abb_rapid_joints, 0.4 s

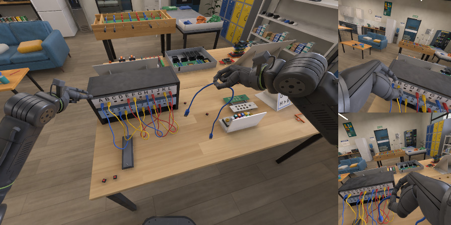R joints 47 58 -27 129 67 -67 83, 493 -146 428, 12 75 -65, 99 -16 -1, 0, tips 15 30 91, 17 43 92, 6 38 53, -8 36 47, -18 35 43. L joints 10 50 4 128 32 -72 95, 532 319 349, 60 -51 -62, -64 -76 0, 12, tips 13 -22 104, 13 -57 105, 6 -37 62, -8 -34 55, -18 -33 50. Torso joints 872. Base. Head 0 48. Camera 133 0 690, 67 0 -75, 0 -100 0
T_ROB_R: MoveAbsJ [47.2,58.2,-27.2,128.6,67.5,-66.6,82.8], vmax, fine, tool0;
T_ROB_R: g_MoveTo 0.0;
T_ROB_R: Set_thumb [15.0,30.3,90.6];
T_ROB_R: Set_index [16.9,42.8,92.2];
T_ROB_R: Set_middle [5.6,38.0,53.2];
T_ROB_R: Set_ring [-8.1,36.1,47.2];
T_ROB_R: Set_little [-18.2,35.1,43.2];
T_ROB_L: MoveAbsJ [9.7,50.0,4.4,128.1,32.2,-72.2,94.8], vmax, fine, tool0;
T_ROB_L: g_MoveTo 11.7;
T_ROB_L: Set_thumb [12.6,-22.2,104.3];
T_ROB_L: Set_index [12.8,-56.6,105.3];
T_ROB_L: Set_middle [5.6,-36.5,62.2];
T_ROB_L: Set_ring [-8.4,-33.7,55.2];
T_ROB_L: Set_little [-18.1,-33.1,49.6];
Set_torso [871.9];
Set_base [0.0,0.0,0.0];
Set_head [0.0,48.1];

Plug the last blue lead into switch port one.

T_ROB_R: MoveAbsJ [59.3,45.8,-48.0,130.6,48.4,-72.1,100.5], vmax, fine, tool0;
T_ROB_R: g_MoveTo 0.2;
T_ROB_R: Set_thumb [15.6,37.5,86.5];
T_ROB_R: Set_index [17.4,35.0,87.2];
T_ROB_R: Set_middle [5.6,38.2,53.0];
T_ROB_R: Set_ring [-8.2,36.3,46.9];
T_ROB_R: Set_little [-18.1,34.9,42.8];
T_ROB_L: MoveAbsJ [9.6,50.1,4.6,128.1,32.3,-72.2,94.8], vmax, fine, tool0;
T_ROB_L: g_MoveTo 11.8;
T_ROB_L: Set_thumb [13.1,-22.0,104.3];
T_ROB_L: Set_index [12.9,-56.9,105.4];
T_ROB_L: Set_middle [5.5,-36.6,61.6];
T_ROB_L: Set_ring [-8.5,-33.6,55.2];
T_ROB_L: Set_little [-17.9,-33.1,49.7];
